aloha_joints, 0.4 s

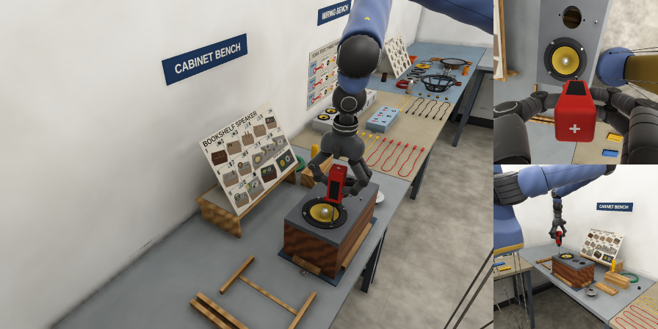R joints 111 29 -114 132 -68 4 15, 545 -85 338, 1 0 -100, -100 9 -1, 35, tips 0 -30 157, 15 28 159, -15 29 159. Torso joints 900. Base. Camera 437 629 890, 40 -73 -56, -90 -44 -6
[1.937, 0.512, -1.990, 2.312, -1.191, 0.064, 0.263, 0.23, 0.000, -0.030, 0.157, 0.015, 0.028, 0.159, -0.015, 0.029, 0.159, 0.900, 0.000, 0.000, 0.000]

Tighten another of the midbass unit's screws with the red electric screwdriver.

[1.932, 0.511, -1.993, 2.312, -1.191, 0.057, 0.277, 0.13, 0.000, -0.011, 0.149, 0.015, 0.012, 0.153, -0.015, 0.012, 0.154, 0.900, 0.000, 0.000, 0.000]
